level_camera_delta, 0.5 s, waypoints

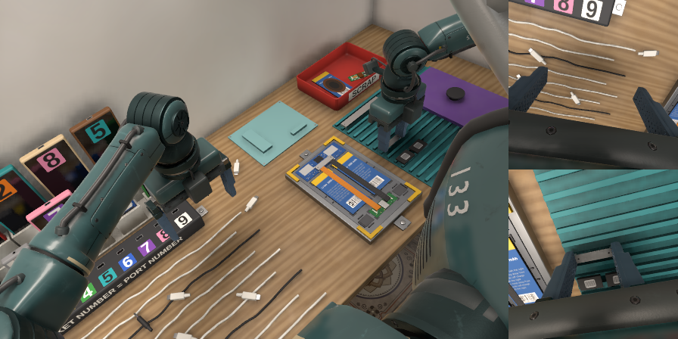R 190 634 582, 0 100 0, 77 0 64, 45. L -174 526 369, 0 100 0, 77 0 64, 110. Base. Camera 655, -12 76 64, 99 16 0

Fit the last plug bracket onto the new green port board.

R478482436500500500490 L500500500 B500500500
